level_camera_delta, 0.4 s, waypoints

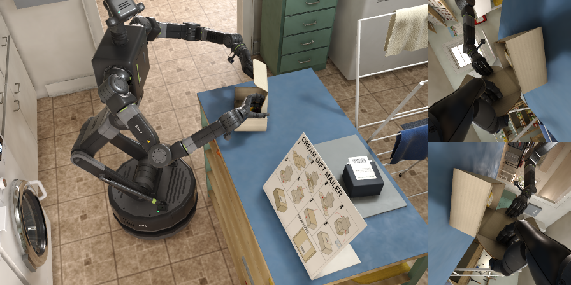R 164 1263 1365, 92 31 23, -24 0 97, 43, tips 16 18 124, 21 74 125, 4 77 125, -12 75 122, -28 75 109. L 176 1266 1617, 89 32 -33, 35 0 94, 40, tips 16 -21 123, 21 -75 125, 4 -78 125, -12 -77 122, -27 -78 109. Base. Camera 1412, -3 73 68, 100 4 0

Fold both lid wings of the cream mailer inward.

R490499512500529499477t500515498i500491498m500494500r500497500l500495500 L489498489499471499483t500490499i500505500m500506500r500506500l500505500 B500500500
